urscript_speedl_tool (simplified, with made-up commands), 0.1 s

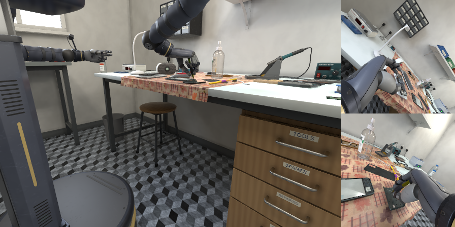R 95 47 797, 40 89 22, 91 -41 1, 5, tips 15 35 125, 24 57 126, 6 55 125, -10 41 63, -21 40 57. L -382 -48 1110, 97 0 -24, -24 0 -97, 35, tips 15 -22 124, 24 -72 125, 6 -72 125, -10 -40 66, -22 -39 59. Base. Camera 856, 0 29 96, 100 0 0

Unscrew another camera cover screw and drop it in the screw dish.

right: speedl(in_tool([0.000, 0.000, 0.000, 0.00, 0.00, 0.00]), a=5)
right: rq_move(255)
right: set_thumb([0.004, 0.009, -0.001])
right: set_index([0.000, 0.000, 0.000])
right: set_middle([0.000, 0.000, 0.000])
right: set_ring([0.000, 0.000, 0.000])
right: set_little([0.000, 0.000, 0.000])
left: speedl(in_tool([0.000, 0.000, 0.000, 0.00, 0.00, 0.00]), a=5)
left: rq_move(163)
left: set_thumb([0.000, 0.000, 0.000])
left: set_index([0.000, 0.000, 0.000])
left: set_middle([0.000, 0.000, 0.000])
left: set_ring([0.000, 0.000, 0.000])
left: set_little([0.000, 0.000, 0.000])
set_base([0.000, 0.000, 0.00])
